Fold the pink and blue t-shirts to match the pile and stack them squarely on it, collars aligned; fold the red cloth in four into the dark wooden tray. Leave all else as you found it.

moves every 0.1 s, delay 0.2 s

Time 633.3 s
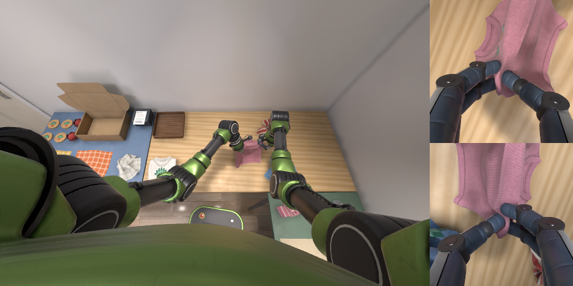C563 R569717359478595521470473592000t500496644i512507648m488510645e562644280 L538717357531587537530528409001t500508645i512492648m488489645e467648283 E509563

R500478498512500501500 L499479498511500501500
R499478498511500501500 L499479498511500500500
R500478498510500501500 L499478498510500500500
R500478498510500500500 L499478498510500500500
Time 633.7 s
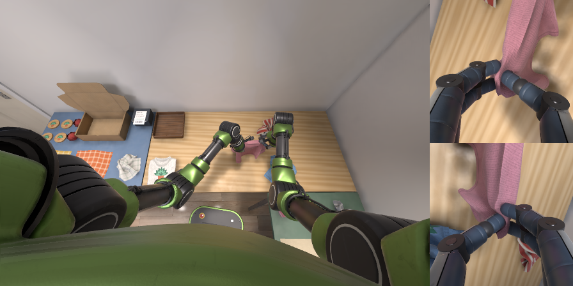C563 R569710359478592533470461587000t500496644i512507648m488510645e561648271 L538710357530583547529539413001t500508645i512491648m488489645e464650277 E509563

R500478498510500500500 L499478499510500501500
R499478498510500500500 L499478498510500501500
R499477499510500501500 L499477498510500501500
R499477498510500501500 L499477498510500500500
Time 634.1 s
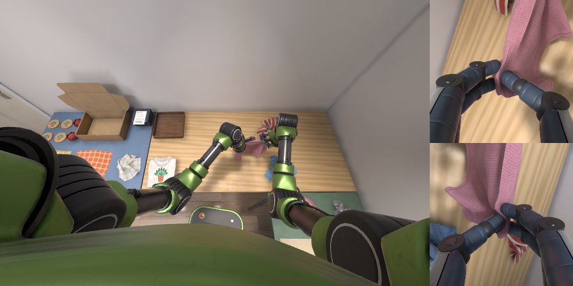C563 R569703359478587543471452582000t500496644i512507648m488510645e560651265 L537703357530577556529549418001t500508645i512491648m488489646e462651273 E509563

R500477499510500501500 L499477499510499500500
R500480498508500500500 L499480499508500500500
R500484499506500500500 L499484498507500501500
R499489499504500500500 L499489499
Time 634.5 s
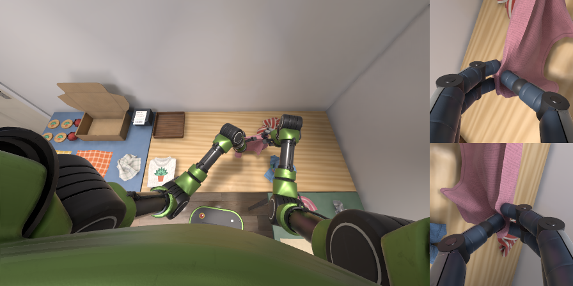C563 R569696359477582553471443577000t500496644i512507648m488510645e560652260 L537696357529571564529558424001t500508644i512491648m488488646e460652269 E509563

hold
hold
R500499499
hold
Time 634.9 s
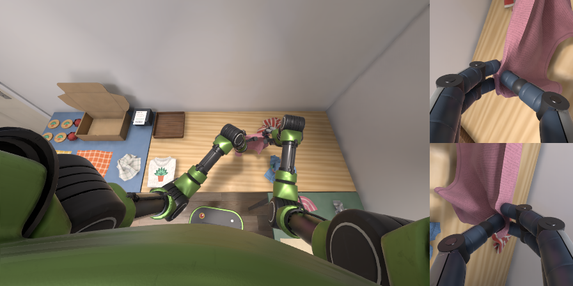C563 R569692359477579556471439574000t500496644i512507648m488510645e560653257 L537693357529568567528561426001t500507644i512491648m488488646e459653268 E509563

hold
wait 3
B498505502
B494514505
B489525509
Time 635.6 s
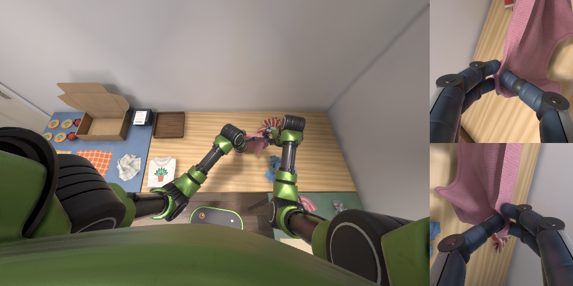C563 R569693359477579556471439574000t500496644i512507648m488510645e560653257 L537693357529568568528561426001t500507644i512491648m488488646e459653268 E509563

B485535512
B481544516
L495498498500500499500 B478551519
B475557521
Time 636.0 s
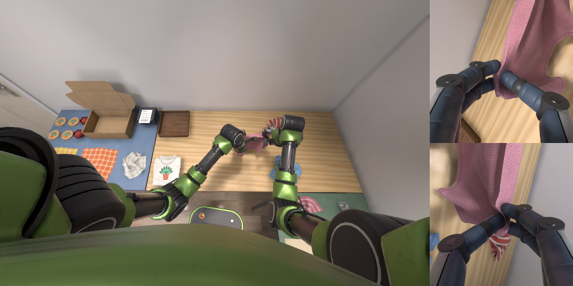C563 R567693359476579556471439574000t500496644i512507648m488510645e556653256 L535693356528568567528561426001t500507644i512491648m488488646e456653267 E509563

B473561522
B471564523
B471565524
B472564524
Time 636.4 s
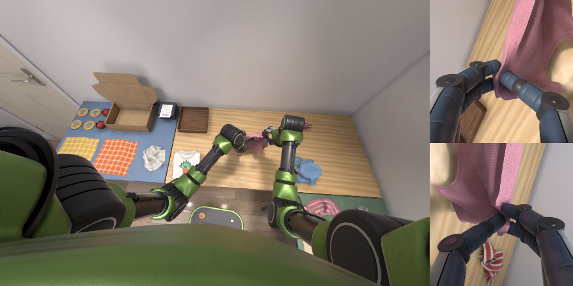C563 R569693359477579556471439574000t500496644i512507648m488510645e559653257 L537693357529568567529561426001t500507644i512491648m488488646e459653267 E509563

B473561523
B475557521
B477551519
R502500499 B481544516
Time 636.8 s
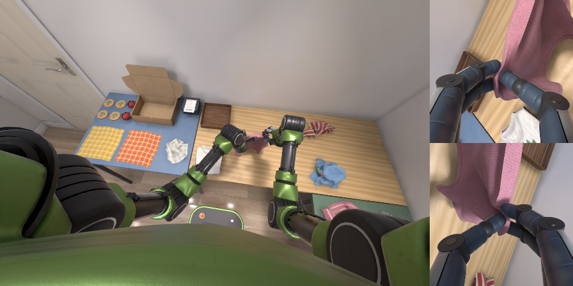C563 R569692359477579556471439574000t500496644i512507648m488510645e560653257 L538692357529568567529561426001t500507644i512491648m488488646e460653268 E509563

B485535513
B489525509
B493515506
hold
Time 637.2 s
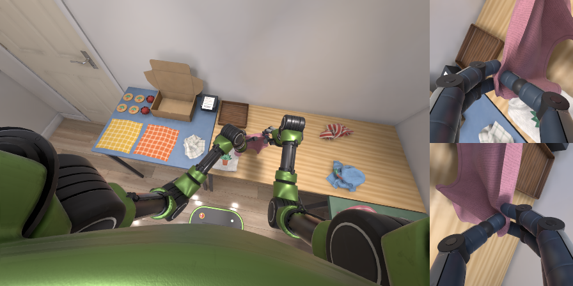C563 R570692359477579556471439574000t500496644i512507648m488510645e561653258 L538692357529568567529561426000t500507644i512491648m488488646e461653268 E509563

hold
hold
hold
hold
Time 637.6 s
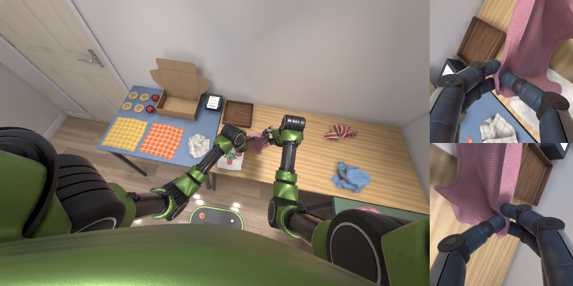C563 R570693359477579556471439574000t500496644i512507648m488510645e561653258 L538693357529568567529561426000t500507644i512491648m488488646e460653268 E509563

hold
hold
hold
hold
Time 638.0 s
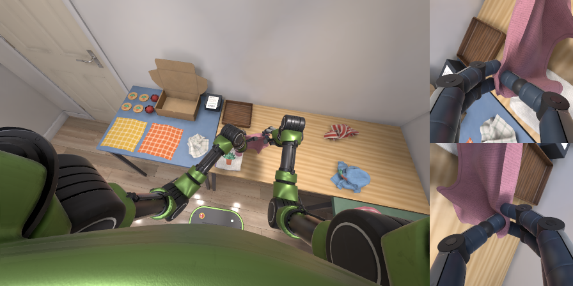C563 R569693359477579556471439574000t500496644i512507648m488510645e559653257 L537693357529568567529561426000t500507644i512491648m488488646e459653268 E509563

hold
hold
hold
hold
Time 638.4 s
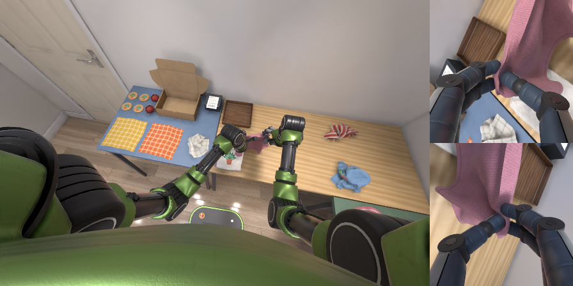C563 R569693359477579556471439574000t500496644i512507648m488510645e559653257 L537693357529568567529561426000t500507644i512491648m488488646e459653268 E509563

hold
hold
hold
hold
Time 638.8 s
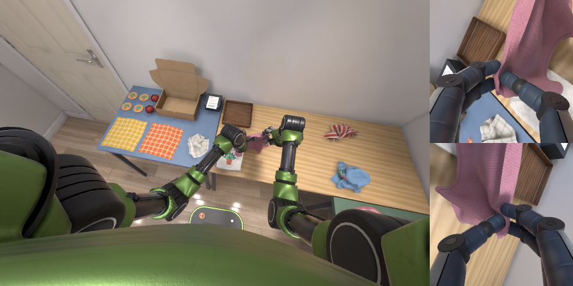C563 R569693359477579556471439574000t500496644i512507648m488510645e560653257 L537693357529568567529561426000t500507644i512491648m488488646e459653268 E509563

hold
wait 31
R494499504 L495499505
R489499510500501500500 L489499513500501500500
R482499518500503500500 L482499523500503500500
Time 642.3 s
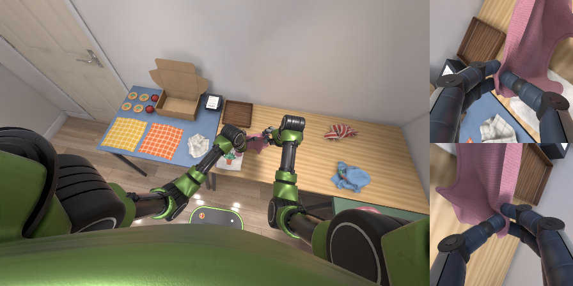C563 R569693359477579556471439574000t500496644i512507648m488510645e559653257 L537693357529568567529561426000t500507644i512491648m488488646e459653268 E509563

R477499524501504500500 L477499530500504500500
R474499527501504500500 L474500534501504500500
R473499527501504500500 L473500534501504500500
R475499526501504500500 L474500532501504500500
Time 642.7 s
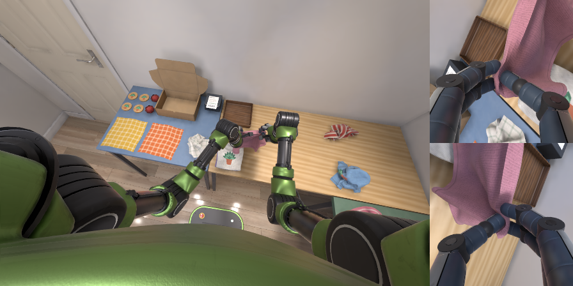C563 R564693365478579557473439575000t500496644i512507648m488510645e559652261 L532692364531568566526561425000t500507644i512491648m488488646e459652270 E509563

R476500523500504500500 L476499530501504500500
R478500522500504500500 L478500527500503500500
R479500520501504500500 L480499526500503500500
R481500518501504500500 L481500524500504500500
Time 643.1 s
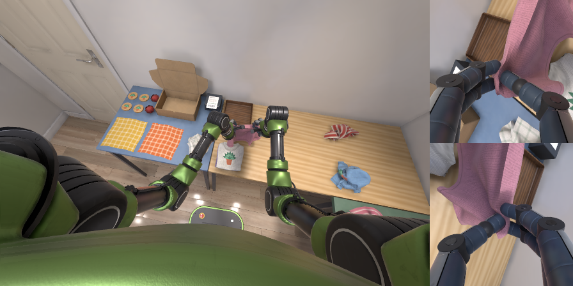C563 R556693373481579558477439576000t500496644i512507648m488510645e558650267 L524693375534567566523562425000t500507644i512491648m488488646e459651275 E509563

R482500516501504500500 L482500521501504500500
R484500514500504500500 L484500519501504500500
R486500512501504500500 L486500516501504500500
R488500510501504500500 L488500513501504500500
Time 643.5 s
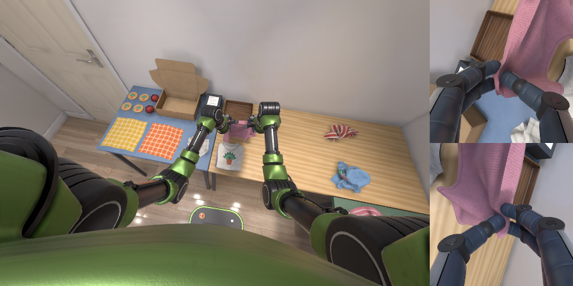C563 R550693379484579559480438576000t500496644i512507648m488510645e556648273 L519693382537567564520562424000t500507644i512491648m488488646e459650281 E509563

R490501508501504500500 L490501511500504500500
R492501506500504500500 L492501508500504500500
R494501504500504500500 L493502506500504500500
R496503502 L495503504
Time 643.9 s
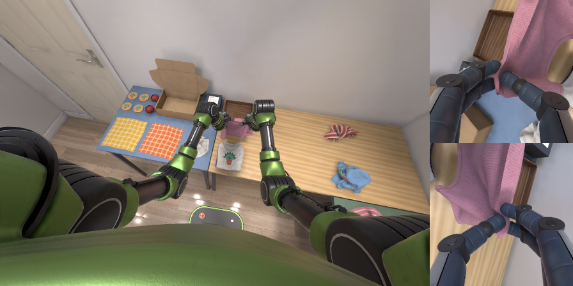C563 R546694383487578561484438577000t500496644i512507648m488510645e554646276 L515694387540567563516562423000t500507644i512491648m488488646e459649284 E509563

R497507500501502500500 L497507501501503500500
R499514499 L498514499
R499522497 L499521497
R500523497 L499523496
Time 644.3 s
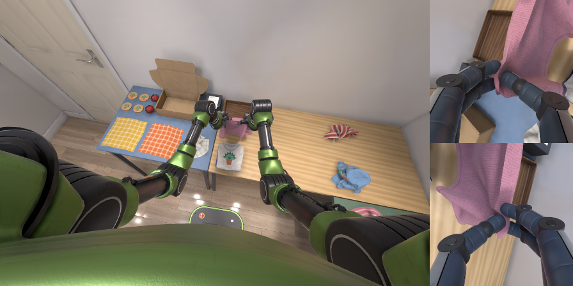C563 R545695384489578561486438577000t500496644i512507648m488510645e553646277 L514695389542567561514562423000t500507644i512491648m488488646e458648286 E509563

R500520496 L500521496
R500513497 L500513497
hold
hold
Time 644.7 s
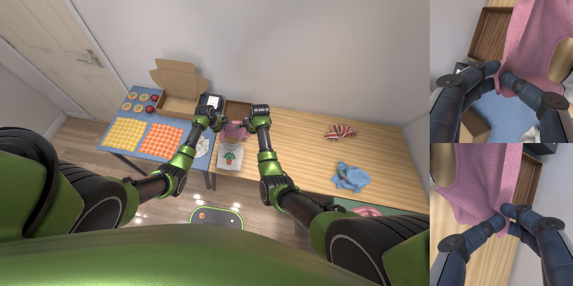C563 R545702384489578561486438577000t500496644i512507648m488510645e553646276 L513702388543566561513563423000t500507644i512491648m488488646e458648286 E509563

hold
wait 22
R500500496500501500500 L499500496
R499501493 L499501493
R498502488 L498502488
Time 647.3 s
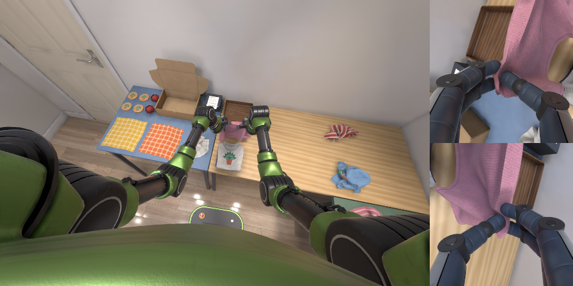C563 R545703383489578561486438577000t500496644i512507648m488510645e553646276 L513703388543566561513563423000t500507644i512491648m488488646e458648286 E509563

R497503485 L497503485
R497504482 L497504482
R497504482500500501500 L497505482
R497504481 L497505482
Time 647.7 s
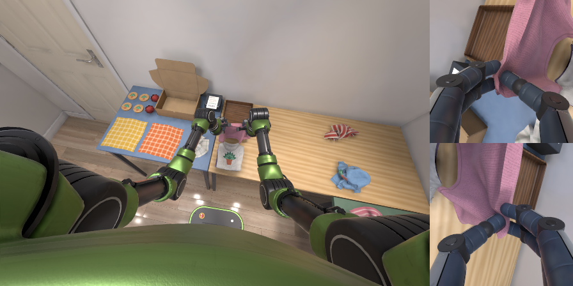C563 R544704380489578561487438577000t500496644i512507648m488510645e553647273 L513704384543566561513563423000t500507644i512491648m488488646e457649283 E509563

R497505482 L497505482
R497505482 L497505482
R497506482 L497506482
R497506482 L497506482
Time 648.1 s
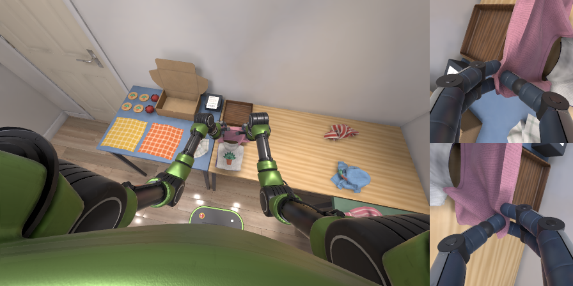C563 R543706375488578561487438577000t500496644i512507648m488510645e553649268 L512706379542566561513563423000t500507644i512491648m488488646e456651278 E509563

R497507482 L497507482
R497507483 L497506483
R498507483 L497507483
R498507483 L498507483
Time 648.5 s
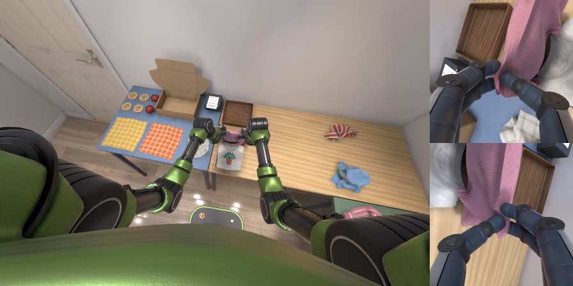C563 R542708369488578561487438577000t500496644i512507648m488510645e553651263 L511708374543566562513563423000t500507644i512491648m488488646e454652273 E509563

R498508483 L498508483
R497508483 L498509483
R497508483 L497508483
R497509484 L497509483
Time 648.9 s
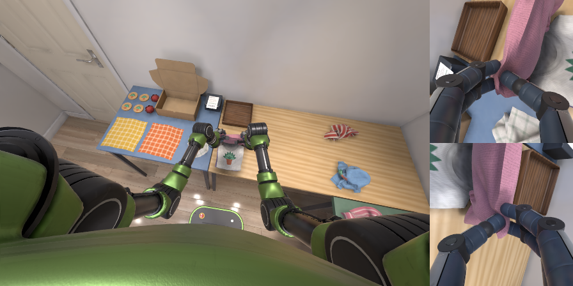C563 R542711364488578561487438577000t500496644i512507648m488510645e554652258 L511711369543566561513563423000t500507644i512491648m488488646e453653269 E509563

R498509484 L497509484
R498510484501500500500 L498510484
R498510484 L498510484501500500500
R497510484 L498510484
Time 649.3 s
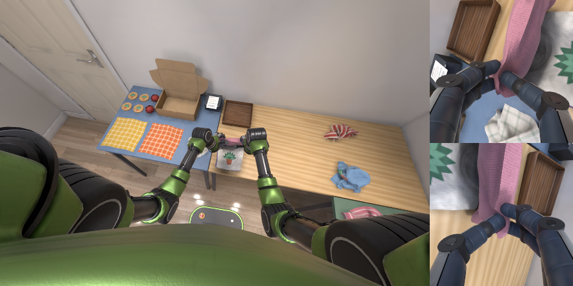C563 R541714359488578561487438577000t500496644i512507648m488510645e554653253 L510714364543566561513563423000t500507644i512491648m488488646e451654264 E509563

R497510485 L497510485
R498509487501500500500 L498509487
R499507490 L498507490
R499504493 L499505493
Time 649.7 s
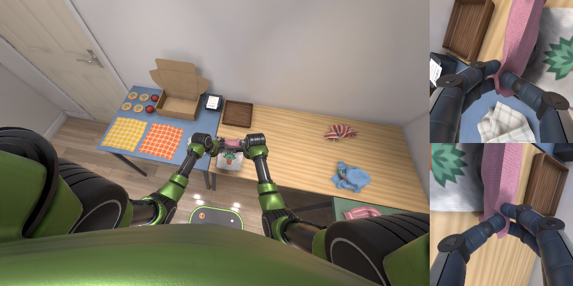C563 R540717355488578562487437577000t500496644i512507648m488510645e554654249 L509717359542566562513563424000t500507644i512491648m488488646e449655260 E509563

hold
hold
R500500499
hold
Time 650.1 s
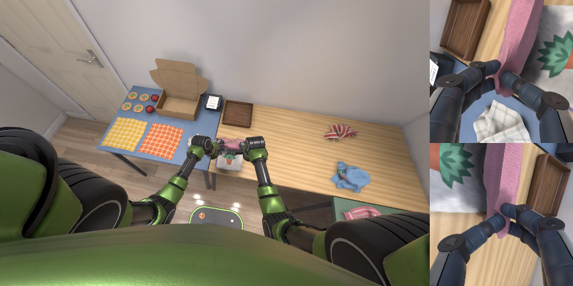C563 R540719353488577563487436576000t500496644i512507648m488510645e554654246 L509719357542566562513563424000t500507644i512491648m488488646e449655259 E509563

hold
R500501497 L499501497501500500500
R499503495 L499503494
R499506491500500499500 L498506490
R499508488501500499500 L498508488
R499510486 L498510486501500500500
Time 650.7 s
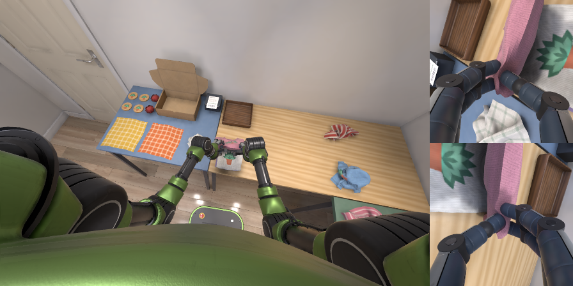C563 R540720352488577563487436576000t500496644i512507648m488510645e555654246 L509720357542566562513564424000t500507644i512491648m488488646e448655258 E509563

R498511485 L498511486
R498511485 L498511485501500499500
R498511486501500500500 L498511486501500499500
R498512486 L497511485
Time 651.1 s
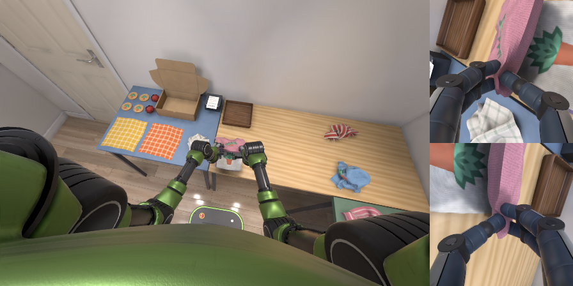C563 R539723348489577563487436576000t500496644i512507648m488510645e555655242 L508723353542565563513564425000t500507644i512491648m488488646e447655255 E509563

R498512486501500499500 L497511486501500500500
R498512486 L498511486501500500500
R498512486501500499500 L498512486502500500500
R498512486501500500500 L498512486
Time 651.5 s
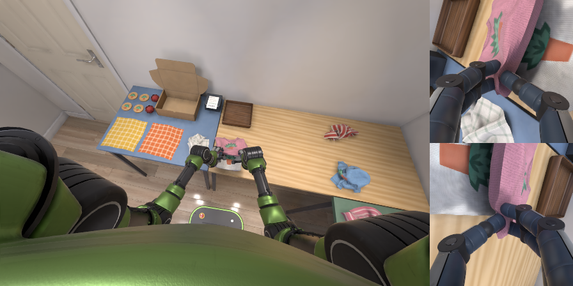C563 R539727344489576564487435575000t500496644i512507648m488510645e555655239 L507727349543564563514565425000t500507644i512491648m488488646e446655252 E509563

R498512486502500500500 L498512486502500500500
R499512486502500500500 L498512486502500500500
R499512486502500500500 L498512486
R499512486502500500500 L498512487502500499500
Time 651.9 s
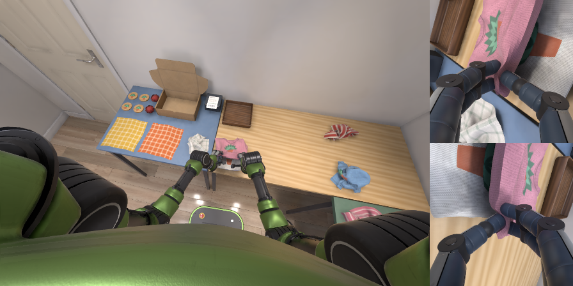C563 R538731340490575565486434574000t500496644i512507648m488510645e556655235 L507731345543563565514566426000t500507644i512491648m488488646e444655249 E509563

R498512487502500500500 L498512487502500499500
R498513487502500499500 L498513487
R498513487502500499500 L498513487502500500500
R498511488 L498511488
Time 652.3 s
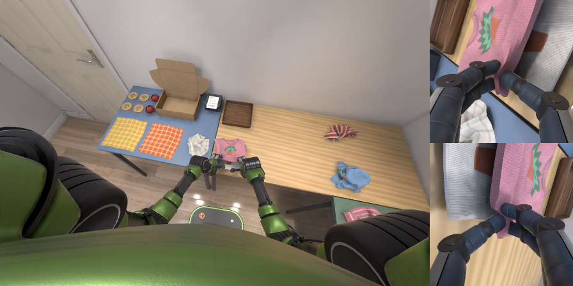C563 R538735336490574566486433573000t500496644i512507648m488510645e557655232 L506735341543561566514568428000t500507644i512491648m488488646e443655247 E509563

R498508491 L498508491
R499504494501500500500 L499505494501500500500
hold
hold
